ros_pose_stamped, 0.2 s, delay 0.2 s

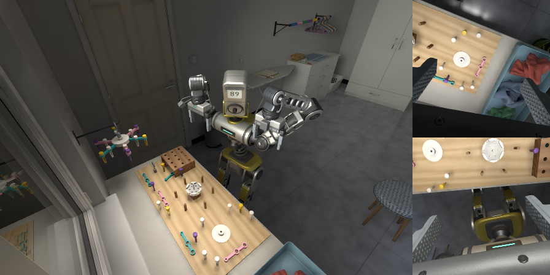R 342 22 582, 0 0 -100, 0 -100 0, 110. L 235 330 577, 0 0 -100, 0 100 0, 110. Base. Camera 876 671 1113, -53 -61 -59, -72 69 -6
right_pose: {position: {x: 0.3425, y: 0.0225, z: 0.5821}, orientation: {x: -1.000, y: 0.000, z: 0.001, w: 0.001}}
right_gripper: {position: 0.1100}
left_pose: {position: {x: 0.2351, y: 0.3301, z: 0.5767}, orientation: {x: 0.001, y: -1.000, z: 0.000, w: 0.000}}
left_gripper: {position: 0.1100}
base: {forward: 0.0000, left: 0.0000, turn_left: 0.000}

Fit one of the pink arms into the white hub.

right_pose: {position: {x: 0.3407, y: 0.0235, z: 0.5823}, orientation: {x: -1.000, y: 0.000, z: 0.000, w: 0.001}}
left_pose: {position: {x: 0.2335, y: 0.3298, z: 0.5772}, orientation: {x: 0.001, y: -1.000, z: 0.000, w: -0.001}}
base: {forward: 0.0081, left: 0.0000, turn_left: -0.019}
